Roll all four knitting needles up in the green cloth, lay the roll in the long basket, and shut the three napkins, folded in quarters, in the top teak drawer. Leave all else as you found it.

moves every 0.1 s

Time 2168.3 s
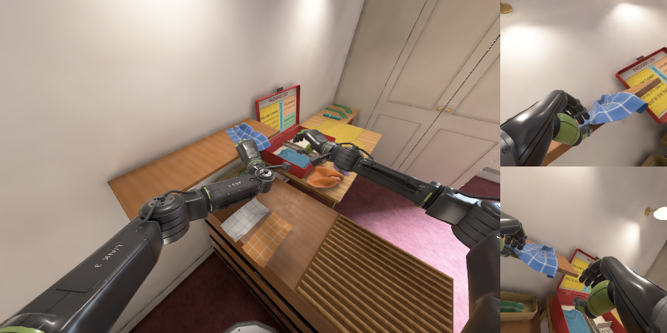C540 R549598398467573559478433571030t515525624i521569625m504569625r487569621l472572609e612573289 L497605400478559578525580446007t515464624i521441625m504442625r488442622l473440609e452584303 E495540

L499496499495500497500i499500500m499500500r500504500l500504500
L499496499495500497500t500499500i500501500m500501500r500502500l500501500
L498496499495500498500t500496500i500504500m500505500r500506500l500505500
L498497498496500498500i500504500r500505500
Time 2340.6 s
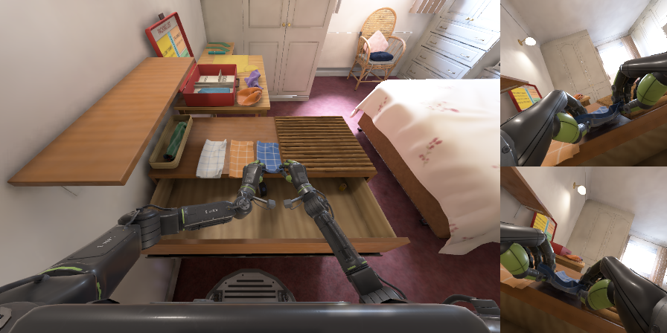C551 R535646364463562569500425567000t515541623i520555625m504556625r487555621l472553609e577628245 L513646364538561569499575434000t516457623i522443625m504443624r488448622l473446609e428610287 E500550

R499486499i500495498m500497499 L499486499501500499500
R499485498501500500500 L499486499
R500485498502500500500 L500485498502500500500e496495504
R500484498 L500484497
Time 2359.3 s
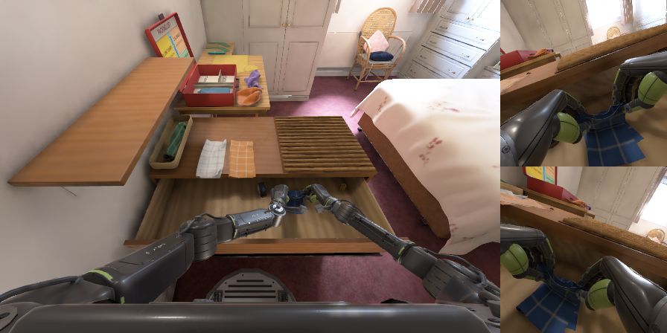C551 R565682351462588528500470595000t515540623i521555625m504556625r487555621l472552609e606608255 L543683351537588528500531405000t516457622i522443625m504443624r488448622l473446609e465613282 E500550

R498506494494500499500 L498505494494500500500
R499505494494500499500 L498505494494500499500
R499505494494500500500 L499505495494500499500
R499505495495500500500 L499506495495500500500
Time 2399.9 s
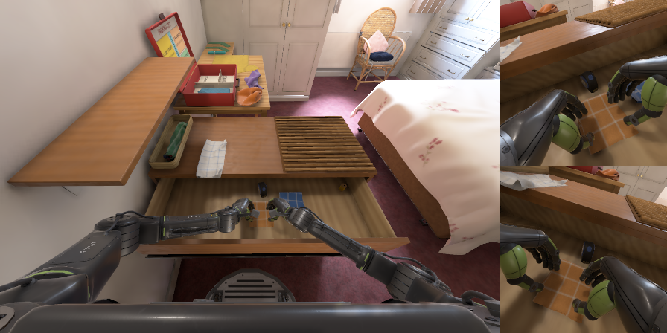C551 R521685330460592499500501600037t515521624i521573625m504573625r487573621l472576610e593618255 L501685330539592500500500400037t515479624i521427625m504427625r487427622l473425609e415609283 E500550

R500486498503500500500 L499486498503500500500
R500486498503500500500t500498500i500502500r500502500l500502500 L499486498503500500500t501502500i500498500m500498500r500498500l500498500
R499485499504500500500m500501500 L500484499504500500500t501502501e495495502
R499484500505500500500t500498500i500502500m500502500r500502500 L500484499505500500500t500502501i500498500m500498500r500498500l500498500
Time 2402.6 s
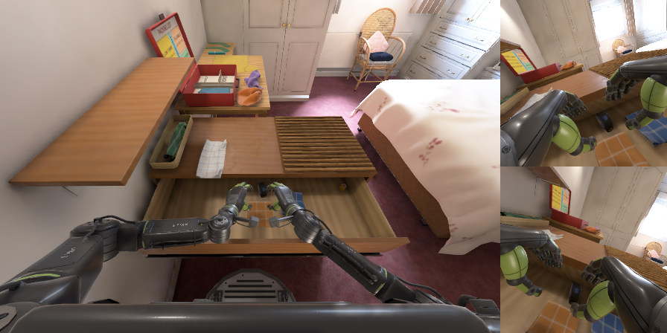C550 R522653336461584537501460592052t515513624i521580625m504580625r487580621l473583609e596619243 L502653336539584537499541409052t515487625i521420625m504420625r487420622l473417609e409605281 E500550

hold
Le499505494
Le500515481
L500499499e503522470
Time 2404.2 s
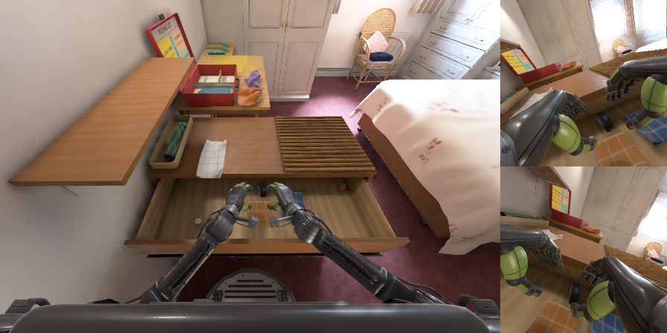C550 R522653336461584537501460592052t515513624i521580625m504580625r487580621l473583609e596619243 L502653336539584537499540409052t515487625i521420625m504420625r487420622l473417609e434629237 E500550

Le524503483
hold
hold
hold
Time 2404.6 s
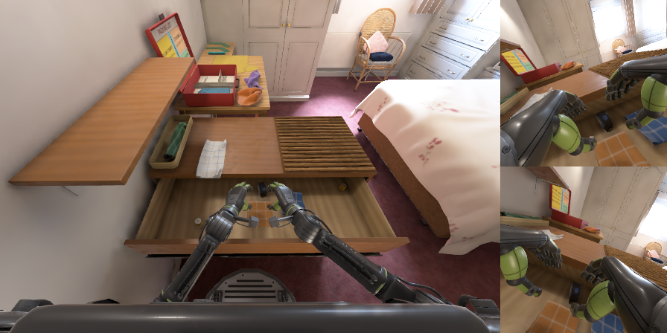C550 R522653336461584537501460592052t515513624i521580625m504580625r487580621l473583609e596619243 L502653336539584537499541409052t515487625i521420625m504420625r487420622l473417609e440630233 E500550

R494498503502500500500i500501500m500501500r500501500l500501500 L494498502502500500500i500499500r500499500l500499500
R489496505503500500500t500499500i500502500m500502500r500502500l500502500 L489496504503500500500t500501500m500499500r500498500
R485494506504500500500 L485494506504500500500i500499500
R483494507505500500500t500498500r500502500e486506505 L483493508505500500500t500502500i500499500m500498500r500498500l500499500
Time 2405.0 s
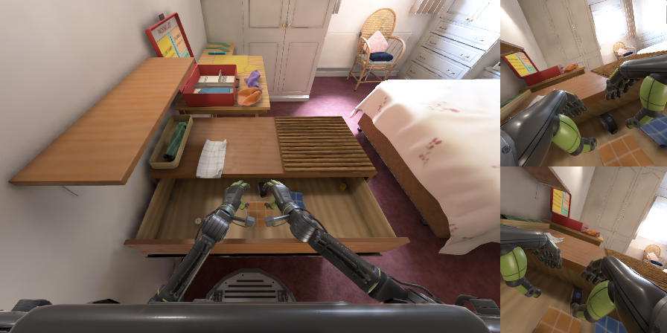C550 R519651338461583541501456590054t515513624i521581625m504582625r487582621l472584609e592621244 L498652338539583540499544410053t515487625i521419625m504419625r487418622l473416609e437630233 E500550

R482493508505500500500m500501500e484507505 L482493508505500500500i500499500
R481492509505500500500i500501500m500501500l500501500e481508504 L481493508506500499500i500498500l500499500
R479493509506500500500t500499500m500501500e478509503 L479493509506500499500
R478493509507500500500t500499500i500502500m500501500r500501500l500501500 L478493509506500500500t500501500m500499500r500499500l500499500
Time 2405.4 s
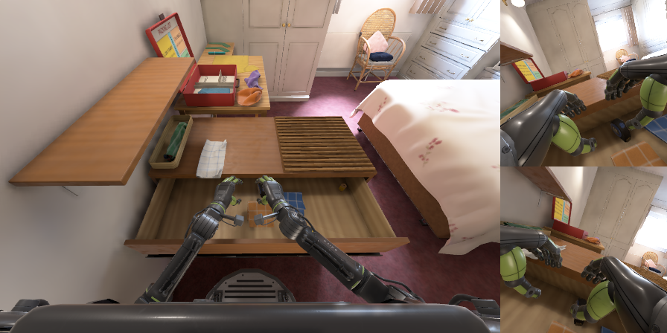C550 R510649342461579547501449586056t515511624i521582625m504583625r487583621l472585609e584624246 L490649342540579547499552414056t515489625i521417625m504418625r487417622l473415609e430629234 E500550

R478494509506500500500t500499500m500501500 L478493509506500500500i500499500
R478494508505500500500t500498500m500502500r500502500l500501500 L478495509505500500500t500502500i500499500m500498500r500498500l500499500
R479495508505500500500 L479496509505500500500
R480497508505500500500i500501500l500501500 L479497508505500500500i500499500l500499500
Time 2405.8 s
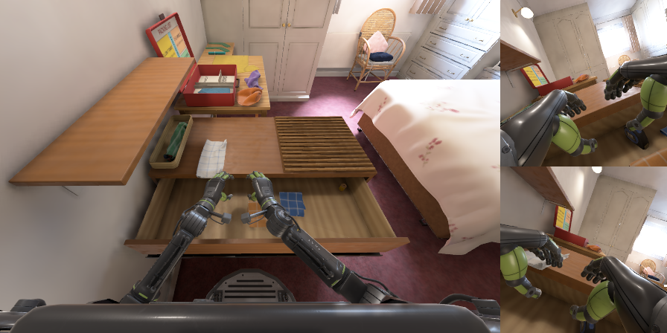C550 R502647345462576553501443582059t515510624i521583625m504584625r487584621l472586609e574627247 L482647345540575553499558418059t515490625i521416625m504416625r487416622l473414609e424627235 E500550

R480499508504500500500 L480499507504500500500
R479500507503500500500t500499500l500501500e478503504 L480500507503500500500t500501500i500499500l500499500
R478500506504500500500e477503504 L479500507503500500500
R478500506504500500500i500501500m500501500r501501500e475502502 L478500507503500500500i500499500m500499500r500499500
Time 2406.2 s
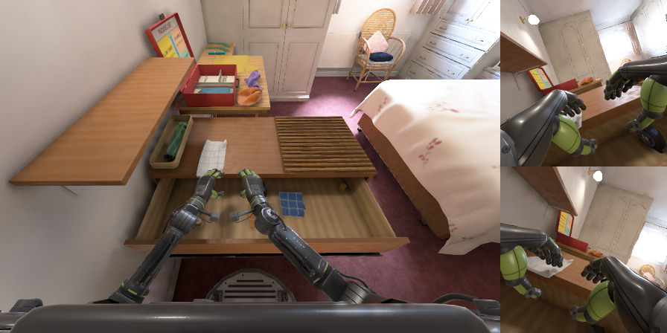C550 R492646349462572558501437578061t515509624i521584625m504585625r487585621l472588609e564629248 L472646349540571557499563422060t515491625i521415625m504416625r487415622l473412609e418625236 E500550

R478500507503500501500 L478501507503500500500
R478500507503500501500t500499500i500501500m500501500l500501500 L478500507503500500500t500501500i500499500
R479501506503500500500 L479501506503500500500
R481501505502500500500i500501500m500501500r500501500e484498508 L480501506503500500500m500499500r501499500l500499500
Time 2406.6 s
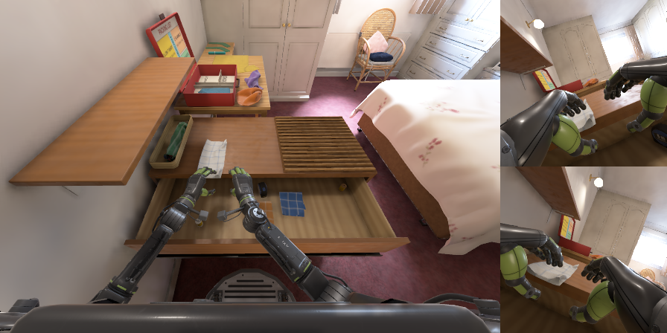C550 R482647353462569561501434575062t515508624i521585625m504585625r488586621l472589609e552629249 L462647352541569560499566425062t515492625i521415625m504415625r487414622l473412609e413623237 E500550

R482501505502500500500e492497515 L482501506
R485501506502500500500e495496517 L484500506502499501500r500499500
R486501506e495496517 L485501505
R486501505501500500500e496495517 L486502505502500500500
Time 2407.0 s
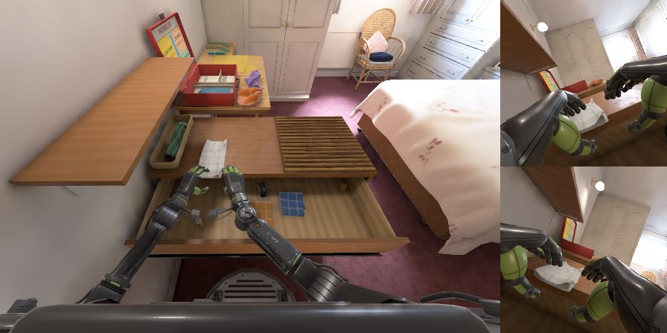C550 R475647355461567563501432573063t515508624i521586625m504586625r488587621l472589609e550627256 L454648355540567563499568427063t515492625i521414625m504414625r487413622l473411609e410621238 E500550

R487503505502500500500e497494518 L487502505
R488503505e497494518 L487502505501500500500
R490502504501500500500e496494515 L488501505502500500500
R491501504e495495512 L490502504
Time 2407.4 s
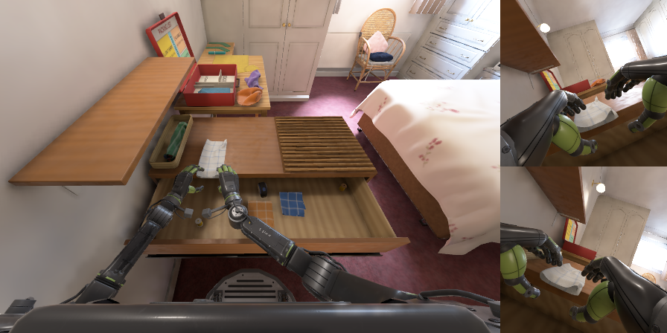C550 R469649358462566565501430572063t515508624i521586625m504586625r488587621l472589609e548625263 L449649358540565564499570429063t515492625i521414625m504414625r487413622l473411609e407620240 E500550

R492501503501500500500e495495510 L492501503
R494501502e496496509 L494500502
R497500501 L497500501
hold
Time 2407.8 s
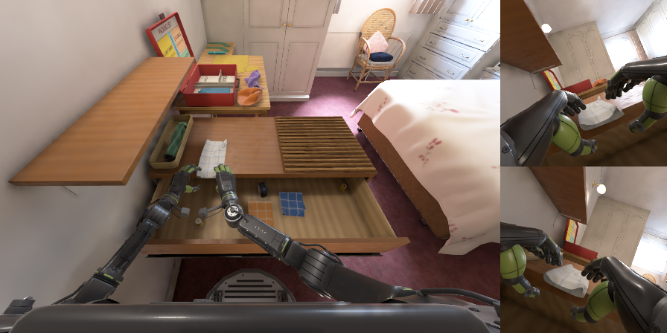C550 R467649359462565565501430571063t515508624i521586625m504586625r488587621l472589609e547623267 L446650359540565564499570429063t515492625i521414625m504414625r487413622l473411609e406619241 E500550

hold
L501498500
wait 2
R502500499
L501498499
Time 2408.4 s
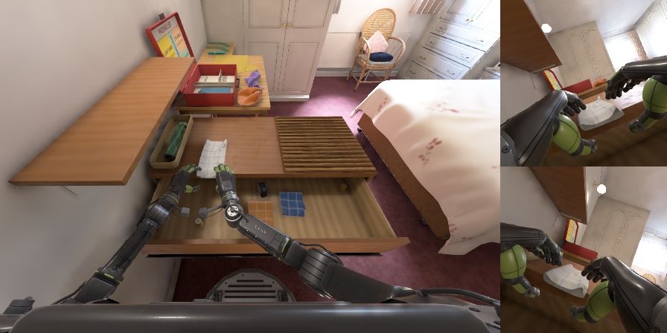C550 R467650359462565565501430571063t515508624i521586625m504586625r488587621l472589609e547623267 L446650359540565564499570429063t515492625i521414625m504414625r487413622l473411609e406619241 E500550

hold
hold
hold
R499500504t500499500i500501500m500501500r500501500l501501500 L500500503501500500500t500501500i500499500m500499500r500499500
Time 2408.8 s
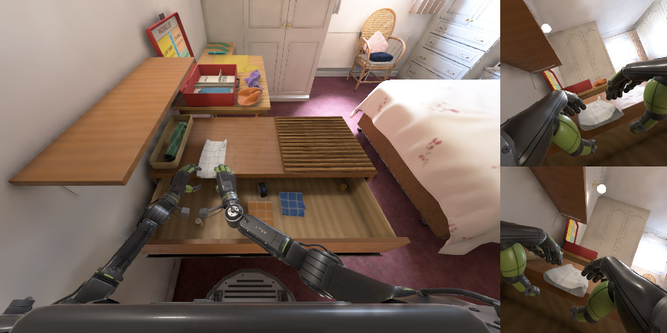C550 R467650359462565565501430571063t515508624i521586625m504586625r488587621l472589609e547623267 L446650359540565564499571429063t515492625i521414625m504414625r487413622l473411609e406619241 E500550

R498502508501499500500t500498500i500502500r500502500l501500500e498494512 L499502508502500500500t500502500i500498500m500498500l500499500
R498503510502499501500m500501500l500501500e499492516 L499503511502501500500r500499500
R499503512502500501500t500498500m500502500e497491516 L499503512502501499500t500502500i500498500r500499500l500499500
R498502512e495491515 L499501512r500499500
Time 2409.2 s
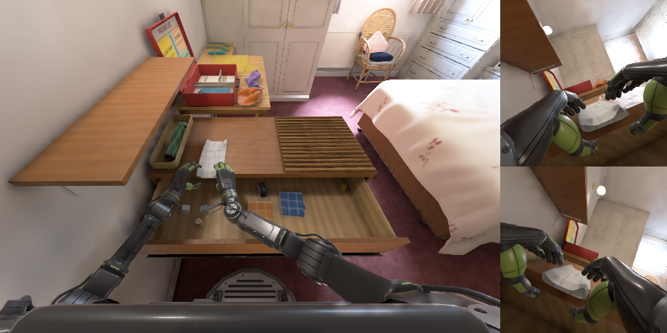C551 R462653361460564566500428569067t515506624i521588625m504588625r488588621l472591609e543622271 L442653361541563566500572431066t515494625i521412625m503412625r487412622l473410609e405622243 E500550

R499501512501499500500m500501500e495491514 L499500511501500500500
R500500511e496492513 L500500511
R501498511e496492512 L501499511
R501498511e496492512 L501498510
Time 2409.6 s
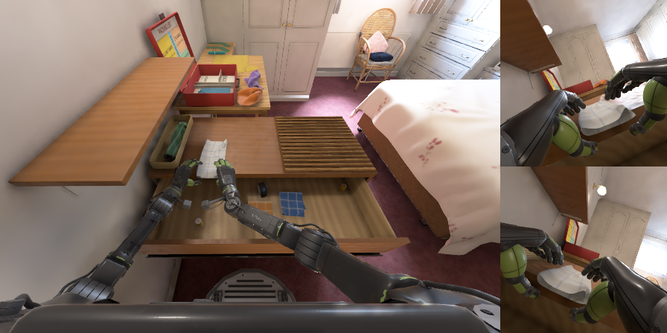C551 R462654367459563566500427569068t515505624i521588625m504588625r488588621l472590609e541619277 L441654367541562567500573432067t515494625i521412625m503412625r487412622l473410609e406621248 E500550

R501498510e496492511 L500497510
R501498507e497494509 L500498507
R501498505i500498500r500498500l500498500e498494508 L501498504t500498500i500503500m501502500r500502500l500502500
Rt500502500m500499500e499496506 L501498502t501499500i500502500m501501500
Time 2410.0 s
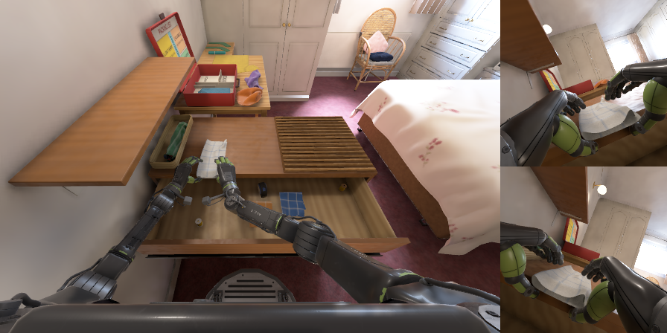C551 R462654370459563566500427569067t515505624i521587625m504588625r488587621l472589609e541616281 L441654370541563567500573432066t515494625i521413625m504413625r487413622l473411609e407621252 E500550

R501497500t500505500i500495500m500495500r500495500l500496500 L501497500t500497500i500505500m500504500r500505500l500504500
R501497498e502498503 L501497498t500499500i500501500m500501500r500506500l500505500
R501497497t500502500m500499500r500494500l500495500e503498504 L500496497r500504500
R501496497t500503500i500498500r500495500l500495500e503498504 L500496497t500498500i499500500r500503500l499503500
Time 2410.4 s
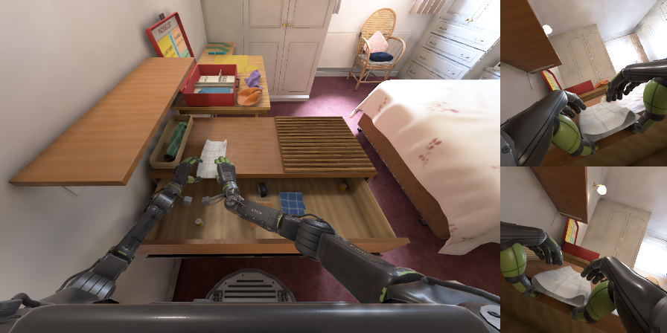C551 R462653370459563566500427569060t515509624i521582625m504585625r488581621l472583609e542615282 L441653370541563567500573432064t515493625i521415625m504415625r487418622l473417609e406621251 E500550

R501496497m500501500r500496500l500496500e503498504 L501496497i500501500
R500496497i500498500m500499500e502498504 L501496497i500501500m500501500l500501500
R501497497t500504500i500495500m500495500r500496500l500496500e502499503 L501497497t500491500i500505500m500511500r500505500l500505500
R501497497t500505500m500489500e502499503 L501498497t500489500i500505500
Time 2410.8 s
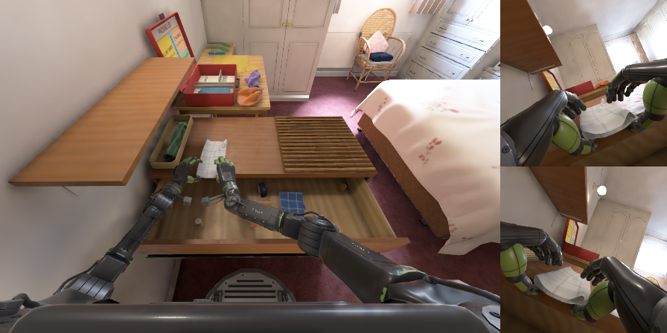C551 R461652369459563566500427569055t515512624i521580625m504584625r488578621l472580609e543614283 L441652369541562567500573432057t515490625i521417625m504418625r487421622l473419609e406621250 E500550

R501497497t500510500i500495500m500488500r500496500l500495500e502498504 L501498497t500489500i500510500m500510500r500505500l500505500
R500498497t500504500i500496500m500495500r500496500e502497504 L500498497t500502500i500505500r500505500l500504500
R501498497t500504500i500496500m500495500r500496500l500495500e501498504 L500497497i500505500m500505500r500505500l500505500
R501498497t500504500i500496500m500496500r500496500e502498504 L501497497i500505500m500504500r500505500l500504500
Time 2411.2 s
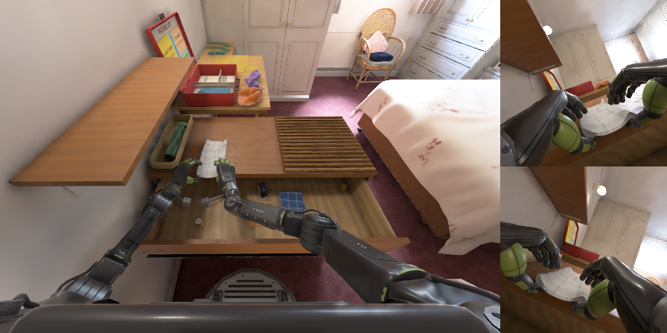C551 R462651368459563566500427569038t515519624i521573625m504572625r488572621l472573609e545613285 L441651368541563567500573432044t515487625i521426625m504429625r487428622l473427609e405621249 E500550

R501498497i500496500m500495500r500496500l500495500e501497504 L501498497i500505500m500505500r500505500l500505500
R501498497t500505500i500496500m500496500r500496500e501497504 L501498497i500505500r500504500
Rt500505500i500496500m500497500e500497504 Lt500497500i500501500m499500500r500505500l500505500
R501499498t500505500i500497501 Lt500495500i500501500m500499500
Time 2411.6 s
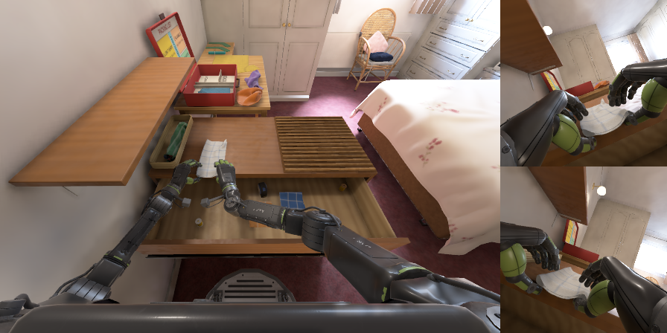C551 R462651367459563566500427569027t515525625i521568625m504567625r488567621l472569609e545612286 L441651367541563567500573432039t515486625i521431625m504432625r487434622l473432609e405621248 E500550

Rt500502499i500500501r499495500l501496500 Lt500493500i500503500m500501500r500499500l500499500
Rt500502500i500499500m500498500r499494500l501494500 Lt500496500i500501500m500501500r500501500l500501500
Rm500499500r500501500l500501500 Lt500496499i500502500m500502500r500503500l500504500
Rm500501500 Lt500493500m500501500r500499500l500499500
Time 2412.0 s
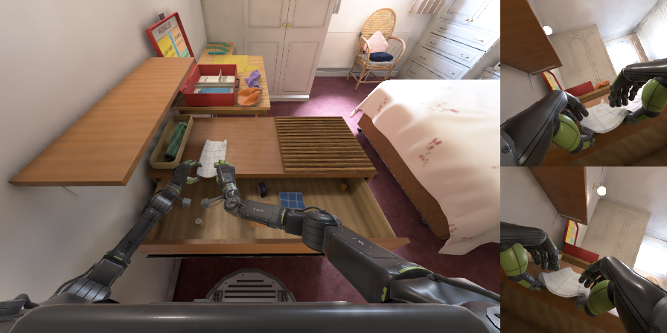C551 R462651367459563566500427569024t516527625i521567625m504565625r487565621l472567609e546612287 L441651367541563567500573432031t515480624i521433625m504433625r487436622l473435609e405621248 E500550

Rm500501500 Lt500493500
Rt499500500 Lt500494500
Lt500498500i500503500m500502500r500506500l500506500
Lt500498500i500500499m500499500r500499500l500499500
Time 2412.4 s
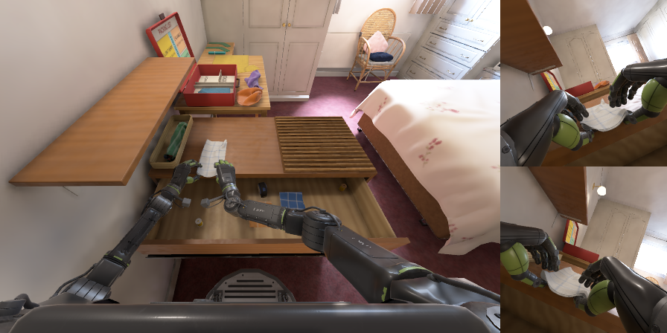C551 R462651367459563566499427569024t515527625i521567625m504566625r488567621l472569609e546612287 L441651367541563567500573432024t515474625i521435625m504435625r487437622l473435609e405621248 E500550

Rt500501500r500498500l500498500 Li500501500m500499500r500501500l500501500
Ri500499500m500499500r500499500l500499500 L501499498t500497500i500499500m500500501r500498500l500497500
R502499499t500502500i500498500m500498500r500498500l500498500 L502499496t500498499i500501500m500502500l500501500
R503499499t500505499m500499500r500495500l500495500 L503500496t500494499r500504500l500505500
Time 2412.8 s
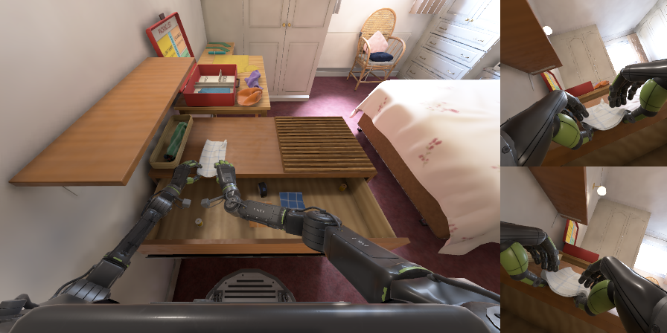C551 R462651367459563566499427569022t515529625i521565625m504565625r488565621l472567609e546612286 L442651366541563567500573432021t515471624i521435625m504435626r487435622l473433609e405621248 E500550

R503500499t500507498i500497499m500499499 L503500497t500499500i500501500r500501500l500501500
Rt499500500i500499500m500499500r500501500l501501500 L502499498t500501500i500499500r500502500l500501500
Lt500497500i500502500m500502500r500504500l500503500
Lt500501500i500500501m500501500r500498500l500498500
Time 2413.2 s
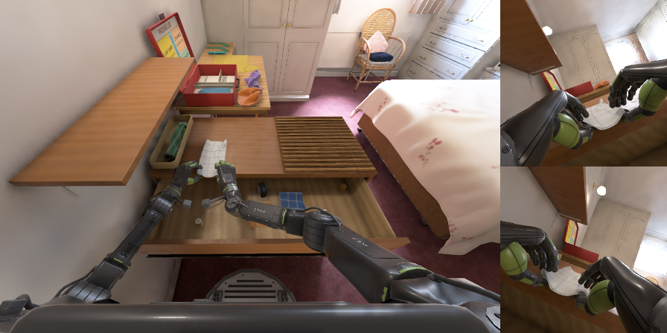C551 R462652367459563566500427569019t515530624i521564625m504564625r488564621l473566609e546612286 L442652365541562567500573432019t515470624i521436625m504436625r487438622l473436609e406621247 E500550

Rr500498500l500498500 Lt500499500i500502500m500501500r500499500l500499500
R501499499t500504499i500498500m500499500r500494500l500494500 Lt500497499m500501499r500503500l500503500
Rt500505499 L501499499t500494499i500502499m500502500
R501499498t500506498i500497499m500499499l500497500 L501499498
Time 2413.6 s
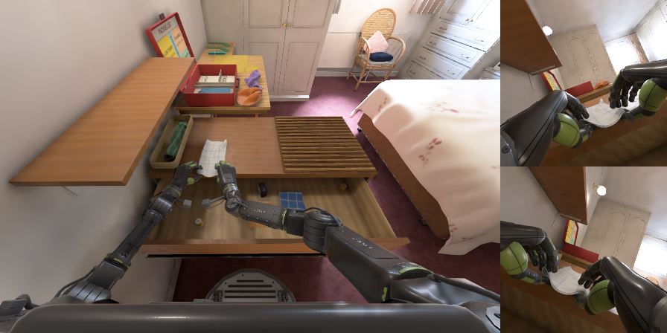C551 R462652366459563566499427569016t516532624i521562625m504563625r488559621l473561609e546612286 L442652365541563567500573432012t515465623i521438625m504438625r487441622l473439609e406621247 E500550

Rt500505499m500499499l500499500 Lm500501500
Rm500499500r500499500 Li500501500m500501500r500501500l500501500
Rt500502500 Lt500499500
Li500501500m500501500r500501500l500501500
R500499499l500499500 Lt500498500i500501500r500501500l500501500
R500499498 L500499499i500502500m500501500r500501500l500501500
Rr500499500 L500500498m500501500r500501500l500502500
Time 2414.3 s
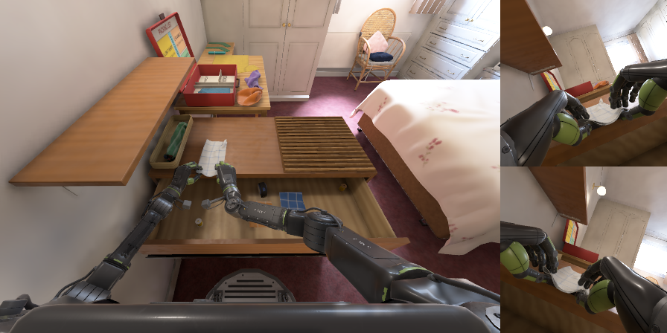C551 R462652366459563566499427569012t516535624i521561624m504562625r488558621l473560609e546613286 L442652365541562567500573432007t516462623i521440625m504440625r487443622l473441609e406621247 E500550

R501500498m500499500 Lt500499500m500502500r500502500
R501500498 Lt500498500i500501500
L501499499i500501500l500501500
Rt500501500 Li500502500m500501500r500501500l500501500
Lt500499500m500502500r500501500l500502500
R500499498l500499500 L501499499r500502500
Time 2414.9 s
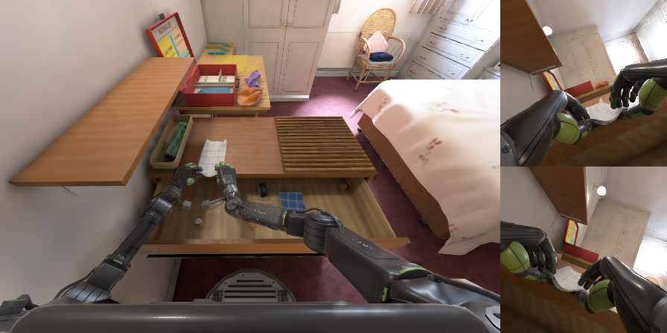C551 R462652365459563566499427569010t516536623i521561624m504561625r488557621l473560609e547613286 L442652365541562567500573432002t516460623i521443625m504442625r487445622l473443609e406621246 E500550

Lt500498500i500501500
Ri500499501 Li500501500m500501500l500501500
L501499499i500502500m500502500r500501500l500501500
Rt499501500i500499500m500499500r500499500 Lt500498499r500501500l500502500
Ri500499500l500499500 Li500502499r500502500
Rt500505499i500497499m500498500r500499500 Lt500492497i500505498m500503498
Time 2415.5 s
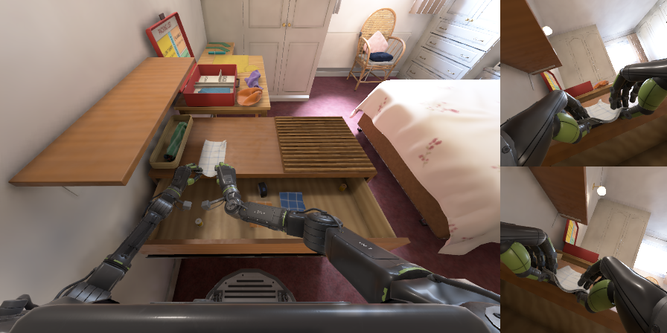C551 R462652365459563566499427569009t515536623i521560625m504561625r488556621l472558609e547613286 L442652365541562567500573432000t516459623i521444625m504444625r487448622l473446609e406621246 E500550

Rt501510497i500495498m500497499r500499500 Lt501485494i499508497m500505498
Rt501511496i500494498m500496499r500499500l500499500 Lt502482493i499510497m500505498
Rt500506498i500497499m500498499r500499500
Rr500499500l500499500 Li500511496
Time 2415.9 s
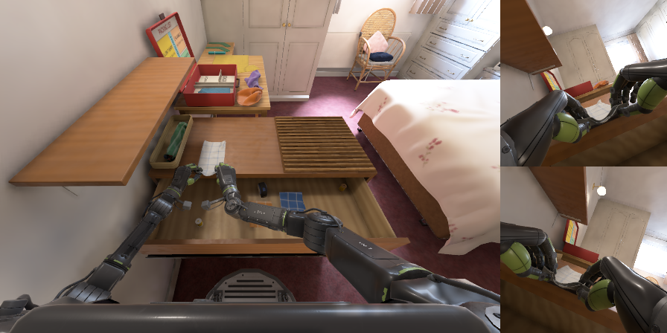C551 R462652365459563566499427569000t516542622i521557624m504558624r488555621l472557609e547613286 L442652365541562567500573432000t516458623i520443625m504446625r487449622l473447609e406621246 E500550

Rm500498499 Lt502483493m501505498r500501500l499501500
Rt501505498i499496499r500499500 Li499512496
Rt501506498 Lt501483493l500501500
hold
Rt501507498i500495499m500498500l500499500 Lt501482492m500505498l500501500
Li500513495r500501500
Rt501508497i500494498m500497499r500499500
Rt501509497i500494498m500496499l500499500
Rt501510497i500493498r500499500
Rt501510496r500499500
Rt501511495i499492497m501496498r500499500l500499500
Rt501512495r500499500
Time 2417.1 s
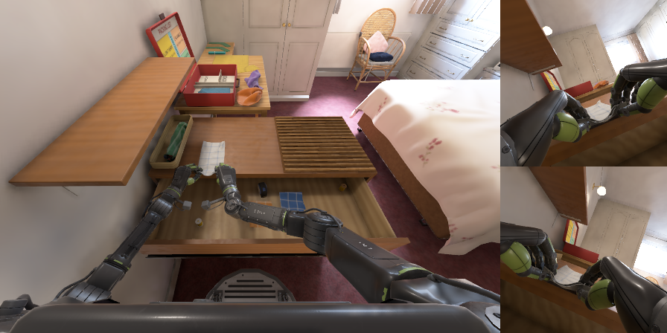C551 R462652365459563566499427569000t516542623i521556625m504557625r488552621l472554609e547613286 L442652365541562567500573432000t516457623i521443626m504447625r487451622l472448609e406621246 E500550

Rr500499500
Ri500491497
R501497499t501513495m500495498 L501497499
R502494499501501500500 L501494499501500500500
R502491499t501514495 L500491499
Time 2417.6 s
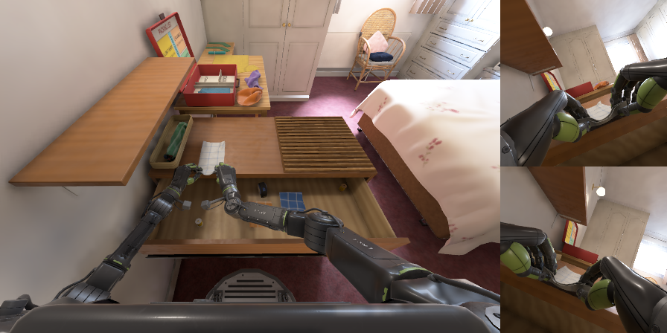C551 R462651365460562567500427568000t516542623i521556625m504556625r488552621l472554609e547613286 L442651365541562567500573432000t516457623i521443626m504447625r487451622l472448609e406621246 E500550

R502490499501500500500 L501489499501500500500
R502489499t501515494i499490496 L501488499501500500500
R502488499502500501500i499489496l501499500 L501488499502500500500
R501487498t501516494m500494498r500499500 L501487499
